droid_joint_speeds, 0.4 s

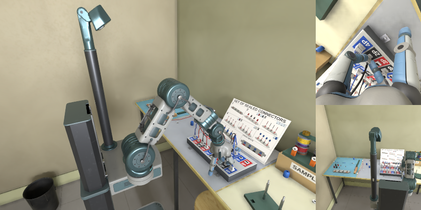R joints 103 -101 29 114 -1 13 -93, 488 -171 71, 41 0 -91, -3 100 -1, 8, tips 0 -13 157, 109 0 150, 0 13 157, -97 0 155. Torso joints 593. Base. Camera -102 -696 731, 35 85 -40, 91 -40 -5

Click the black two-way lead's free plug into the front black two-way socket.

[-0.02, 0.03, 0.01, -0.03, -0.03, 0.03, 0.00, 1.00, 0.000, 0.000, 0.000, 0.000, 0.000, 0.000, 0.000, 0.000, 0.000, 0.000, 0.000, 0.000, 0.000, 0.000, 0.000, 0.000]
